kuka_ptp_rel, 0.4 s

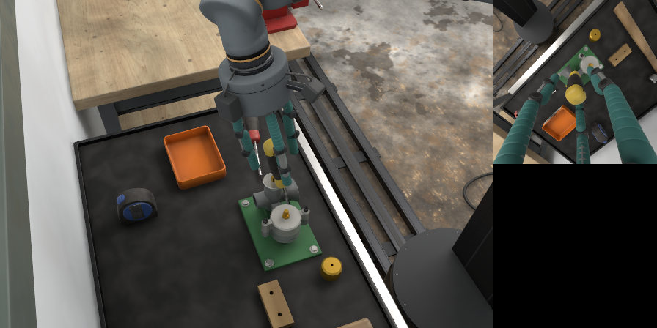R joints -18 33 63 49 -21 96 -46, 648 -29 1121, -15 19 -97, 2 98 19, 67. Torso joints 984. Base. Camera 850 456 1775, -18 -60 -78, -95 32 -2

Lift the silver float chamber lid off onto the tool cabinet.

PTP_REL {A1 -11.34, A2 10.38, A3 -3.87, A4 7.71, A5 2.48, A6 -11.17, A7 5.65}
